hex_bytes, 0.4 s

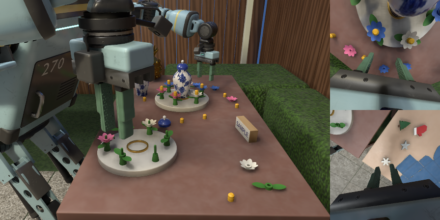R -71 179 353, 0 100 0, 79 0 -62, 27. L 186 368 1223, 0 100 0, -63 0 77, 62. Base. Camera 461, 0 40 92, 100 1 0

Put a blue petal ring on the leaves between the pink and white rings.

800800800800800800C0F5FDB8E9C68068167AD6EA800800800
